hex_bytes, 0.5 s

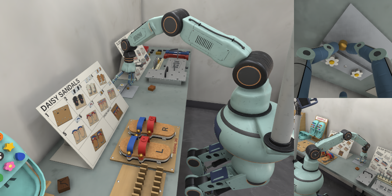R -128 557 1052, -8 100 -2, -9 -3 -100, 79, tips 0 -16 148, 12 8 146, -96 56 128. Base. Camera 587, -1 54 84, 100 1 0

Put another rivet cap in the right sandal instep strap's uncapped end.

BB1BC57067D88215E48D1800800800800800800800800800800800800
